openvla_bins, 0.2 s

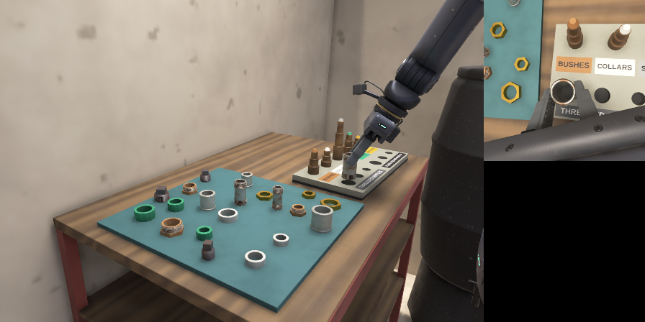R 263 -9 828, -47 77 43, 32 -30 90, 31. Base. Camera 1168, 0 -95 -32

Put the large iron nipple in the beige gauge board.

128 133 129 128 128 128 3 128 128 128
